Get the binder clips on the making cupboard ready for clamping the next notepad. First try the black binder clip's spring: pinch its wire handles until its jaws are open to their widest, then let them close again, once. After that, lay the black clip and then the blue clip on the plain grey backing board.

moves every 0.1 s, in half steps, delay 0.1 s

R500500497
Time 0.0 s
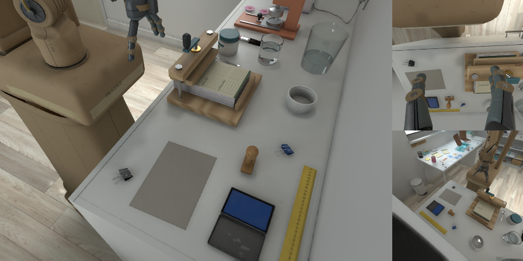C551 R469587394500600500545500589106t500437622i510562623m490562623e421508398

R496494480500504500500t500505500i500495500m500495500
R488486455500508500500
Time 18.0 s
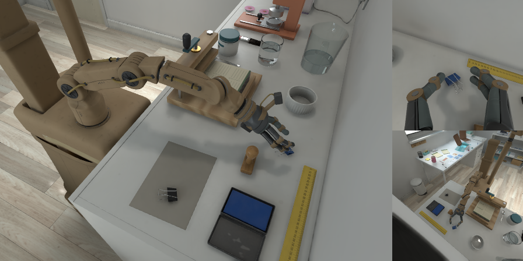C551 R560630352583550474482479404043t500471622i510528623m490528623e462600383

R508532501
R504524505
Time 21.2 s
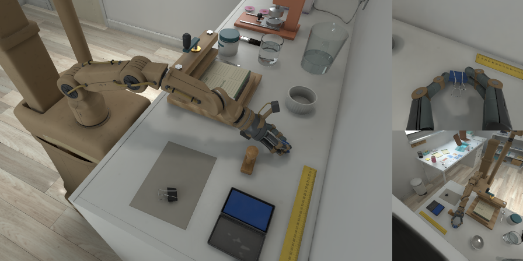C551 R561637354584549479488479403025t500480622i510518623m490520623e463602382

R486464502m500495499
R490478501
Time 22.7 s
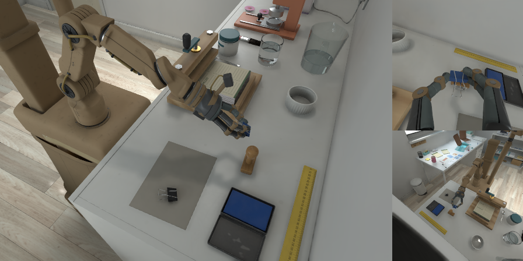C551 R526614348583549474483479404023t500481622i510515623m490520623e434571387

R400542470501506502500t500501500i500502500
R404548472498506501500i500502500m500497499
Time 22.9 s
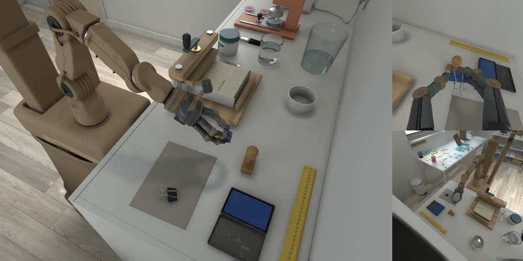C551 R515617345583549473481479404024t500480622i510516623m490520623e427569389

R414554474498506501500
R427560476501506502500t500501499
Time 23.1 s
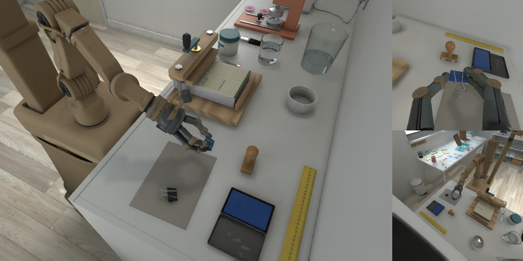C551 R504622342582549471479479405024t500480622i510517623m490520623e423567390

R448560476501504502500
R469556479500504503500t500502499
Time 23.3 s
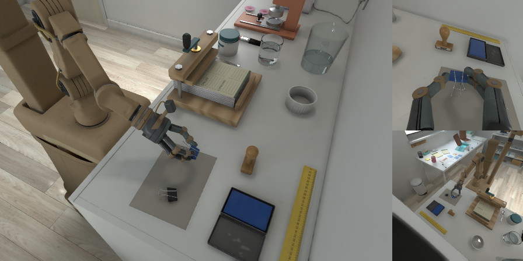C551 R496628340582549469477479405025t500480622i510518623m490520623e422567389

R490548488t500504499i500498500m500495499
R503538492t500506499i500497500m500494499
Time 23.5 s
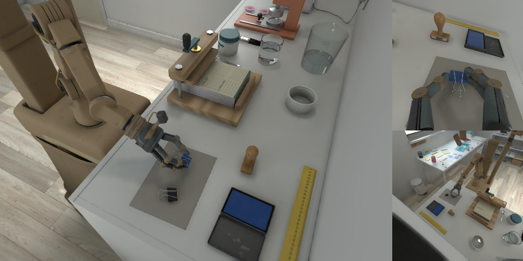C551 R492634338581549468476479405025t500479622i510518623m490520623e423568385

R506522495t500507498i500497499m500493498
Rt500504499m500495499
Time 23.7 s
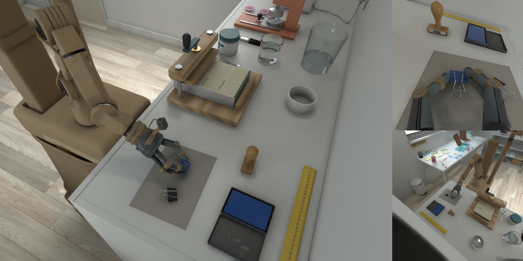C551 R492638337581550468476478405023t500480622i510516623m490520623e425570383

Rt500502500i500501500m500496499
hold
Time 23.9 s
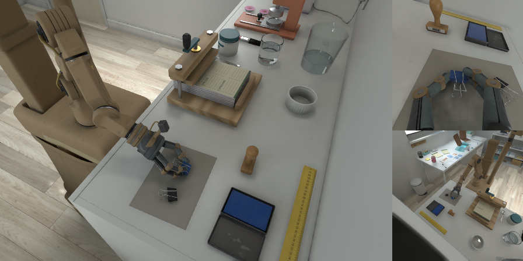C551 R492639337581550468476478405022t500481622i510515622m490520623e426570382

Rt500501500i500502501
Rm500497499
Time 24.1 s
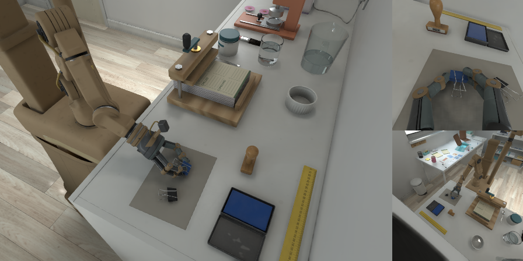C551 R492639337581550468476478405023t500480622i510516622m490520623e426570382

R502500499i500502500
Rt500501499
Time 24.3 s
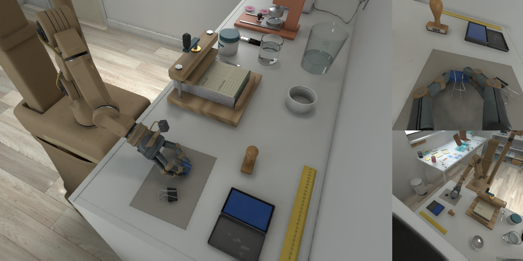C551 R492639337581550468476478405024t500480622i510517623m490520623e426570382

Rt500501500
hold
Rt500504499i500499500m500495499
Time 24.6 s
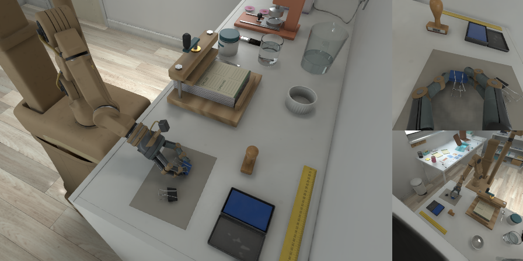C551 R493639337581550468476478405025t500480622i510518622m490520623e426570382

Rm500496499
Rt500502500m500498500
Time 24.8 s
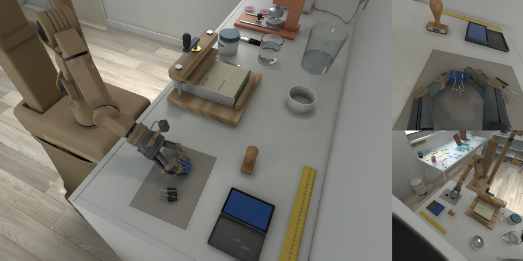C551 R493639337581550468476478405025t500480622i510518622m490520623e426570382

Rt500499500i500501500m500501500
Rt500498500i500502500
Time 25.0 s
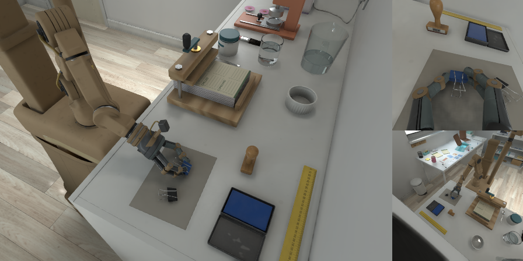C551 R493639337581550468476478405024t500480622i510517622m490520623e426570382

Rt500497500i500503500m500502500
Rt500497500i500503500m500502500
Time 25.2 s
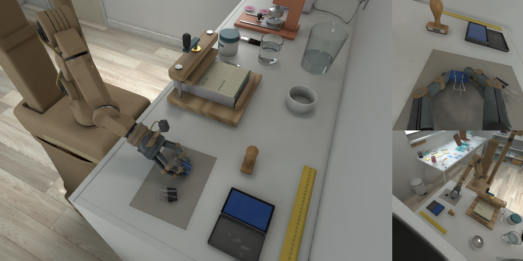C551 R493639337581550468476478405026t500479622i510518622m490521623e426570382

Rt500497500i500504500m500503500
Rt500496500i500504500m500504500
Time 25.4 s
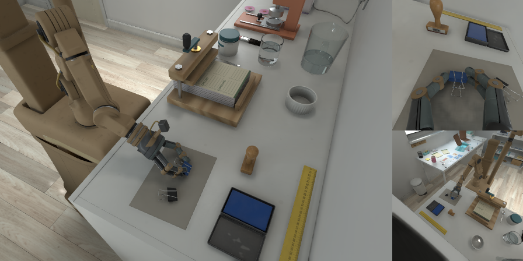C551 R493639337581550468476478405029t500477622i510520623m490522623e426570382

Ri500504500m500503500
hold
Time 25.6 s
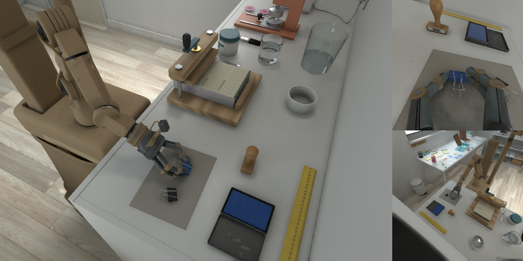C551 R493639337581550468476478405033t500475622i510522623m490524623e426570382

hold
R496488501t500495500i500506501m500505500
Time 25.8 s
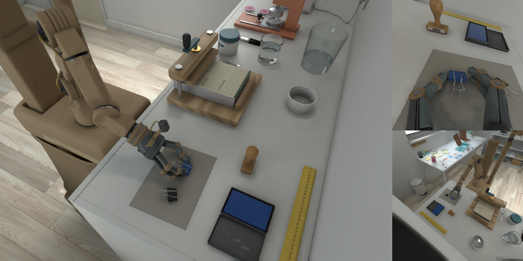C551 R493639337581550468476478405037t500474622i510524623m490525623e426570382

R487466503t500490500i500511501m500510500
R478448508
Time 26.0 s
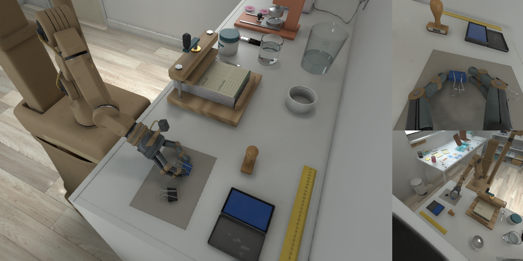C551 R492638337581550468476478405039t500472622i510525623m490526623e425569383

R469440513i500507500
R462436517
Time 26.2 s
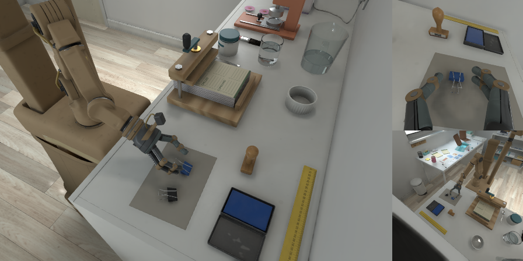C551 R490632338581550468476478405052t500466623i510532624m490533624e421568388

R457432521
R459438523
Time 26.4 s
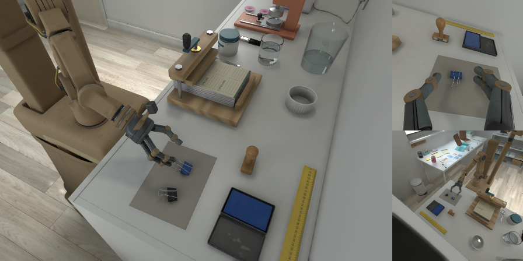C551 R486625341581550468476478405057t500464622i510535623m490535623e416566394

R462450520
R473468515
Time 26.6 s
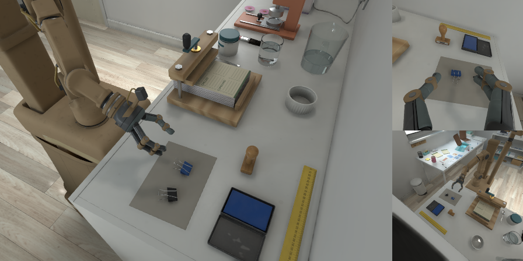C551 R481618343581550468476478406057t500464622i510535623m490535623e411566402

R490486506
hold
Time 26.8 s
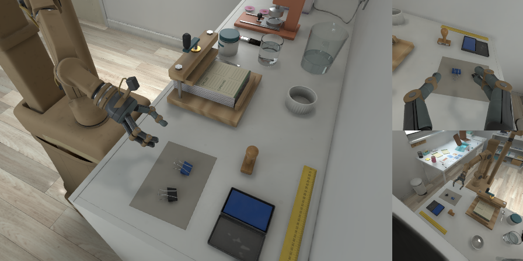C551 R477614345580550468475478406057t500464622i510536623m490535623e408566407

hold
hold
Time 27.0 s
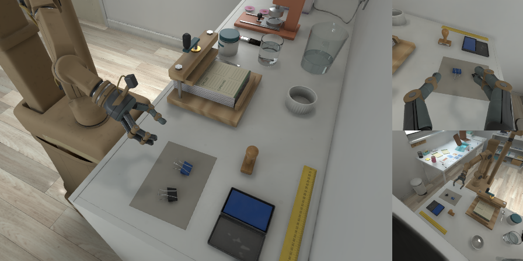C551 R477613346581550468476478405057t500464622i510536623m490535623e408566407

hold
hold
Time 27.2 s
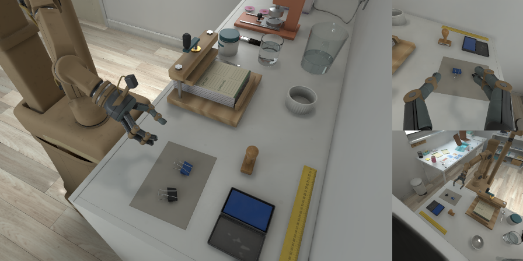C551 R477613346581550468476478405057t500464622i510536623m490535623e408566407

hold
hold
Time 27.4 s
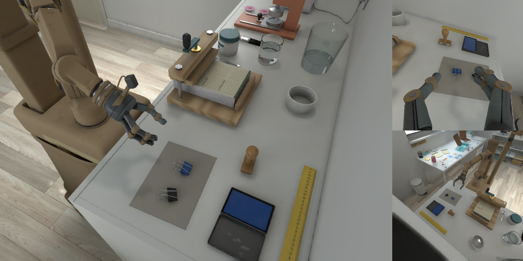C551 R477613346581550468476478405057t500464622i510536623m490535623e408566407

hold
hold
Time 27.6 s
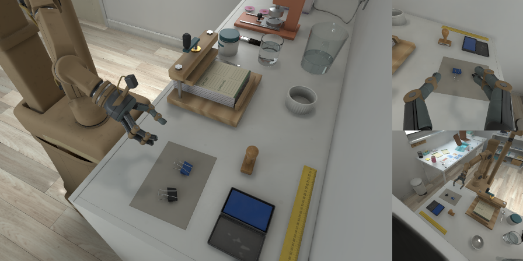C551 R477613346581550468476478405057t500464622i510536623m490535623e408566407

done
